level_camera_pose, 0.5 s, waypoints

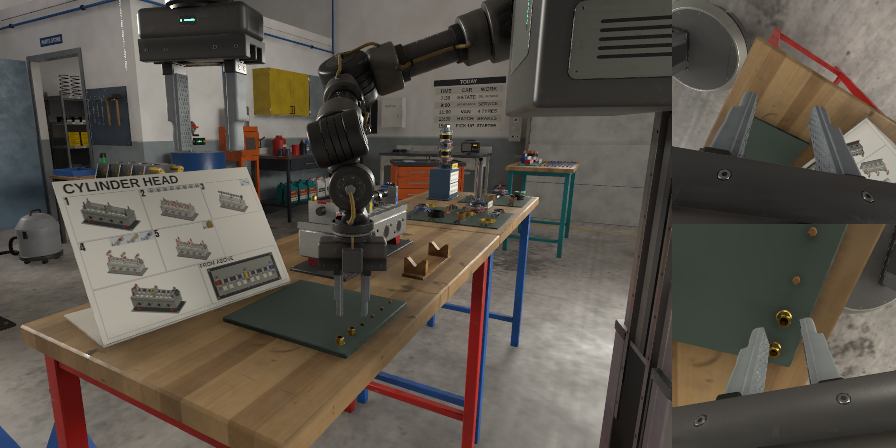R 27 296 698, 0 100 0, 100 0 -2, 30. L -129 8 452, 0 100 0, -97 0 23, 48. Base. Camera 343, 0 21 98, 100 0 0
R507574425500600500600500498030 L468502363500600500403500523048 B500500500

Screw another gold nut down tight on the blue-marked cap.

R507582424500600500600500497030
